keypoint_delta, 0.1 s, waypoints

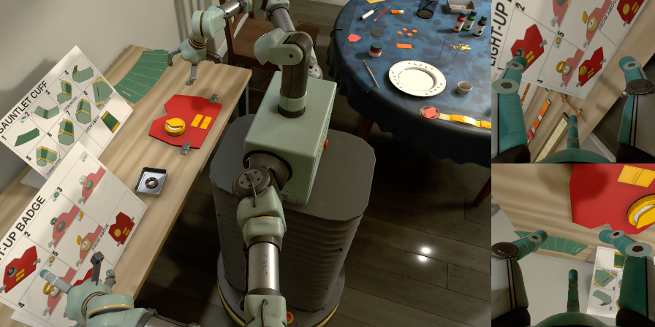R -228 916 1158, -39 89 22, -63 -9 -77, 90, tips 0 -53 147, 46 26 147, -46 27 147. L -395 890 338, -61 66 44, 73 24 64, 142, tips 0 82 147, 71 -41 147, -71 -41 147. Base. Camera 1876, -1 78 62, 100 1 0

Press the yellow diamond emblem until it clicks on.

R505502507494497499498497508t500501500i499500500m500500500 L499500499502501500500501502 B500500500
